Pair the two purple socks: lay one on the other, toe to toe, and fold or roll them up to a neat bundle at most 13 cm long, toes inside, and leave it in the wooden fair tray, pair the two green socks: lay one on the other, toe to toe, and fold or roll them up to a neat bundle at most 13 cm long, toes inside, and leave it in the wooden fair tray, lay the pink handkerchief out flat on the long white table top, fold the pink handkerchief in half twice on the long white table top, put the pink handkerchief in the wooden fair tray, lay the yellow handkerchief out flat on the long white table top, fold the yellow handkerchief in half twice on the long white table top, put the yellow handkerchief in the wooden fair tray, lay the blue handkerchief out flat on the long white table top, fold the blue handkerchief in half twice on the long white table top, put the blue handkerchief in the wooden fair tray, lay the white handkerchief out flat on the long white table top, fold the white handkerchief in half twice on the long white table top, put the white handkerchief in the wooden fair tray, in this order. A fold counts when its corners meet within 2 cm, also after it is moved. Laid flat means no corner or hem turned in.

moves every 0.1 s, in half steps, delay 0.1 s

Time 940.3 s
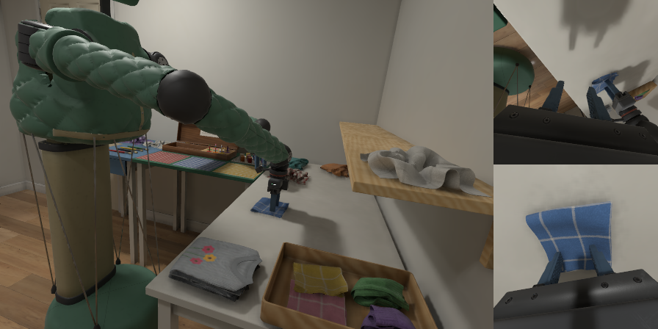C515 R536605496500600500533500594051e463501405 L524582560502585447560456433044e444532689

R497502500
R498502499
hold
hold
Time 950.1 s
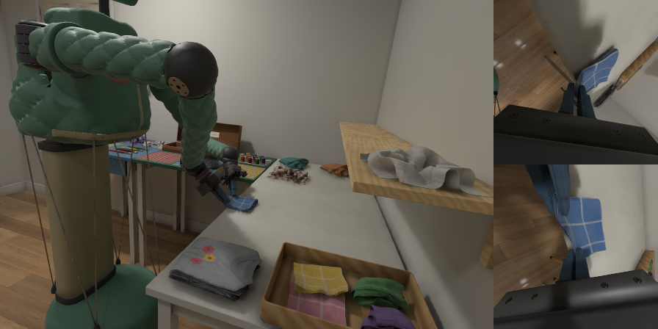C515 R490604499570570492566430473003e467486407 L495604518517565426544428446008e427568670

hold
R500494497 L501490498
R503488497 L505482497
R507480495 L509474495
R511474493 L511470493
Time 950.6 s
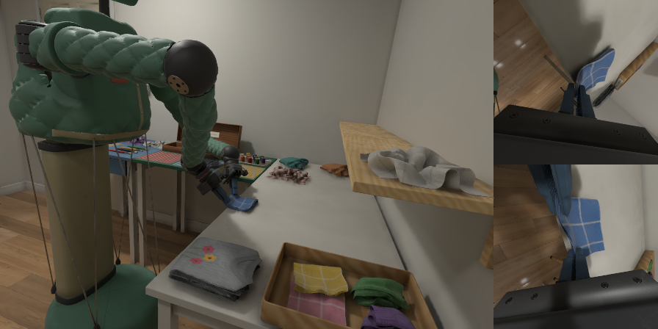C515 R490603499570571492567431472003e466485407 L496602517517565426544428446008e428568670

R519464489 L518462491502498501500
R526456487e496458489 L526456487503498503500
R535448485502502501500 L537448483505500504500
R543444481 L543444481505500504500
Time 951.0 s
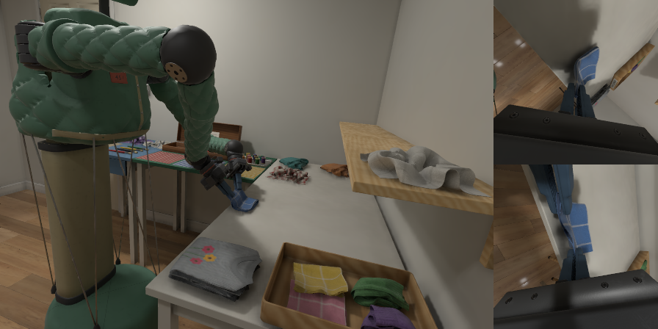C515 R495595497570571492567431472003e465479404 L500595515516567427545429446008e433568667

R547444476500500503500e488440480 L546442478503500503500e562492465
R543446475e489440486 L542446477503500503500
R539446475e485448480 L539446475503500503500
R534450471502500501500 L534450471503498503500
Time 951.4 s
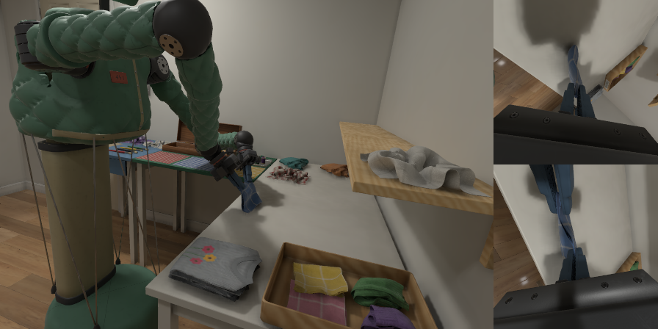C515 R506583492568572492568432472003e462464399 L511583510514569429547432443008e446567659

R529452464e466486444 L529452464503498500500
R527452457503500503500e457498435 L527454457503498500500
R525454450e460484445 L525454450
R523454446502498501500e461470453 L523454446504498501500
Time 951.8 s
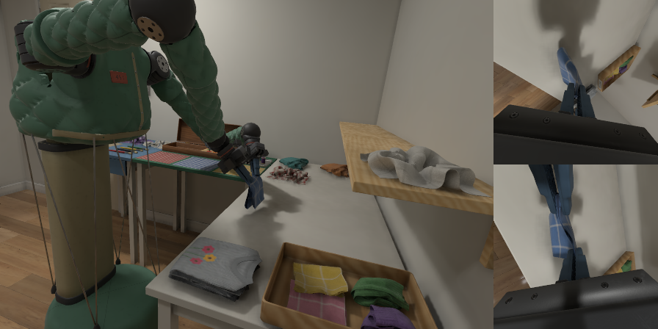C515 R512574483567574493569434470003e454459387 L518573501515570430548434443008e456568649

R520460447502498501500e454494442 L520460447
R520464444503500503500e449506436 L520464444502498501500
R518474440 L519472441502498501500
R519476438502498501500 L519476438503498500500
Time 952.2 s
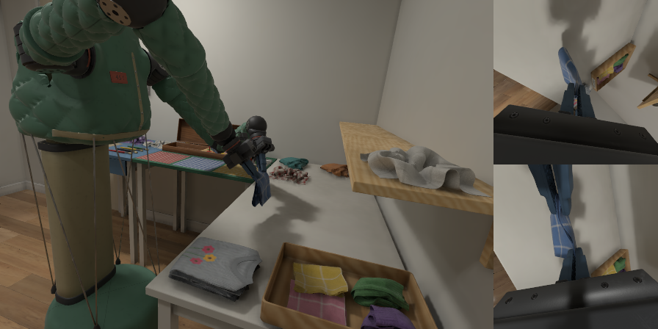C515 R517567472566575495570436470003e444457375 L522566490515572432550435442008e465569635

R520484437e453516450 L519482435
R520486434e450530447 L517486434
R517490429e454518455 L517488431
R515488424e456500462 L516488426500500500500
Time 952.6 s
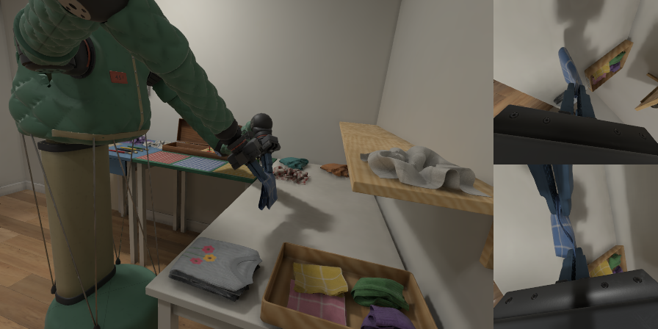C515 R521564460566575495571436470003e436459367 L526564478515573433550436442008e471570624

R513488423e450518457 L513490423
R514490419e444526452 L514488419
R513492418 L513490418
R513490413 L512490415
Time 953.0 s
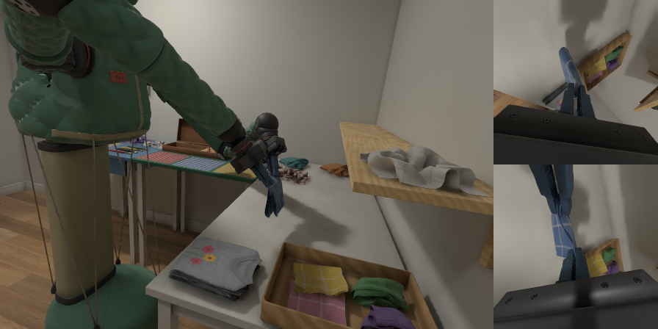C515 R525563441566575496571436470003e421461355 L530562459515573433550436441008e478570604

R513490413e453514470 L513490413
R511492414e448526466 L511492414
R509494415 L511492416
R511492414 L511490416
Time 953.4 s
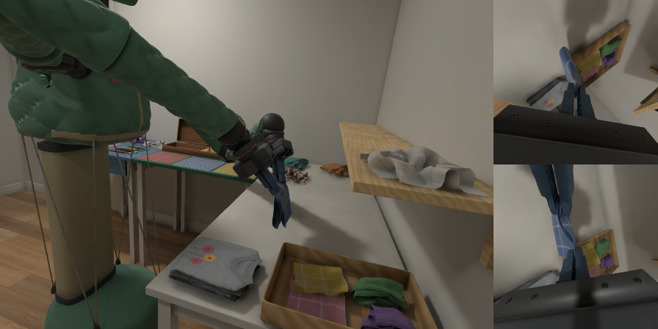C515 R528562422566575496571436470003e408463347 L533561440515573433550436441008e482569586

R511494419 L511494419
R512494422 L513494423
R512494425e474514487 L513494426
R513496426e474520487 L512496428
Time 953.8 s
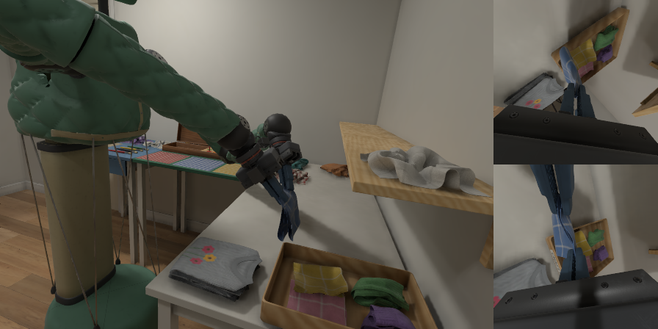C515 R530561407566575496571436470003e402463344 L535561425515573433550436441008e484567574

R514496429 L512496428
R514496432 L513496433
R513496436 L513494436
R512498438e506496502 L513498439
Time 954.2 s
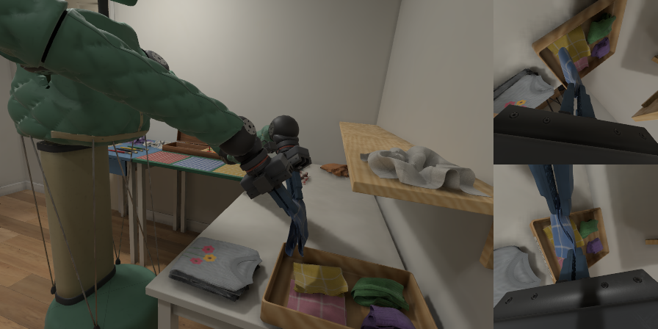C515 R533561391566575496571436470003e395465341 L538561409515573433550436441008e486563559

R512498435 L513498436
R513500436e503510500 L513498439
R512504438e501528498 L512504440
R512502440e509520502 L512500440
